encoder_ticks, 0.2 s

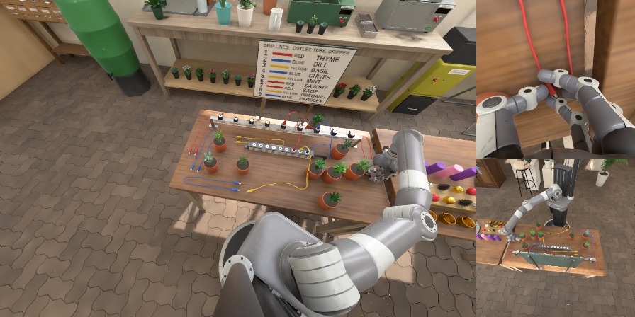R joints 41 104 100 53 105 -121 -47, 730 -232 16, -12 -18 -98, 16 -97 16, 23, tips 0 -25 158, 30 -19 160, 0 22 160, -30 -11 172. Torso joints 746. Base. Head 35 61. Camera -7 195 857, 40 28 -87, 57 -82 0
2514,3233,3182,2648,3245,677,1508,23,0,-25,158,30,-19,160,0,22,160,-30,-11,172,746,0,0,2048,2447,2740

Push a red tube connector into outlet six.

2517,3237,3180,2653,3238,686,1509,24,0,-24,157,30,-21,156,0,22,160,-30,-17,167,746,0,0,2048,2447,2740
